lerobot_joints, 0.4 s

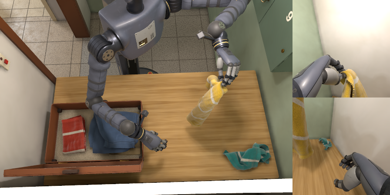R joints 10 31 4 113 53 -73 14, 525 -250 218, 8 44 -90, 98 10 14, 43, tips 15 18 124, 21 76 125, 4 76 125, -12 77 122, -28 79 109. L joints 96 48 -75 124 36 -55 93, 556 44 552, 50 -57 -65, -79 1 -61, 0, tips 17 -44 124, 23 -58 126, 9 -59 128, -12 -49 122, -27 -51 110. Torso joints 798. Base. Camera 661 -430 1402, -28 21 -94, 65 76 -2
{"right_j1.pos": 9.8, "right_j2.pos": 31.1, "right_j3.pos": 3.7, "right_j4.pos": 113.4, "right_j5.pos": 52.8, "right_j6.pos": -73.3, "right_j7.pos": 13.8, "right_grip.pos": 45, "right_thumb_x.pos": 15.1, "right_thumb_y.pos": 17.6, "right_thumb_z.pos": 124.5, "right_index_x.pos": 20.7, "right_index_y.pos": 75.9, "right_index_z.pos": 124.9, "right_middle_x.pos": 4.1, "right_middle_y.pos": 76.0, "right_middle_z.pos": 125.1, "right_ring_x.pos": -12.4, "right_ring_y.pos": 76.9, "right_ring_z.pos": 121.5, "right_little_x.pos": -27.7, "right_little_y.pos": 78.5, "right_little_z.pos": 109.1, "left_j1.pos": 96.2, "left_j2.pos": 48.3, "left_j3.pos": -74.7, "left_j4.pos": 124.2, "left_j5.pos": 36.4, "left_j6.pos": -54.7, "left_j7.pos": 92.8, "left_grip.pos": 0, "left_thumb_x.pos": 16.7, "left_thumb_y.pos": -44.1, "left_thumb_z.pos": 123.7, "left_index_x.pos": 23.0, "left_index_y.pos": -58.4, "left_index_z.pos": 125.9, "left_middle_x.pos": 9.3, "left_middle_y.pos": -59.1, "left_middle_z.pos": 127.7, "left_ring_x.pos": -12.1, "left_ring_y.pos": -49.2, "left_ring_z.pos": 122.0, "left_little_x.pos": -27.2, "left_little_y.pos": -51.1, "left_little_z.pos": 109.6, "t1.pos": 797.7, "forward.pos": 0.0, "left.pos": 0.0, "turn_left.pos": 0.0}

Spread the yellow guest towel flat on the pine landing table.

{"right_j1.pos": 9.8, "right_j2.pos": 31.1, "right_j3.pos": 3.7, "right_j4.pos": 113.4, "right_j5.pos": 52.8, "right_j6.pos": -73.3, "right_j7.pos": 13.9, "right_grip.pos": 45, "right_thumb_x.pos": 15.2, "right_thumb_y.pos": 17.3, "right_thumb_z.pos": 124.5, "right_index_x.pos": 20.6, "right_index_y.pos": 75.9, "right_index_z.pos": 124.9, "right_middle_x.pos": 4.1, "right_middle_y.pos": 76.0, "right_middle_z.pos": 125.1, "right_ring_x.pos": -12.4, "right_ring_y.pos": 77.0, "right_ring_z.pos": 121.5, "right_little_x.pos": -27.6, "right_little_y.pos": 78.5, "right_little_z.pos": 109.0, "left_j1.pos": 96.1, "left_j2.pos": 48.4, "left_j3.pos": -74.7, "left_j4.pos": 124.2, "left_j5.pos": 36.3, "left_j6.pos": -54.6, "left_j7.pos": 92.8, "left_grip.pos": 0, "left_thumb_x.pos": 21.6, "left_thumb_y.pos": -84.6, "left_thumb_z.pos": 96.3, "left_index_x.pos": 19.3, "left_index_y.pos": -33.0, "left_index_z.pos": 113.1, "left_middle_x.pos": 5.3, "left_middle_y.pos": -39.8, "left_middle_z.pos": 117.7, "left_ring_x.pos": -12.1, "left_ring_y.pos": -49.2, "left_ring_z.pos": 122.0, "left_little_x.pos": -27.1, "left_little_y.pos": -51.1, "left_little_z.pos": 109.6, "t1.pos": 797.7, "forward.pos": 0.0, "left.pos": 0.0, "turn_left.pos": 0.0}
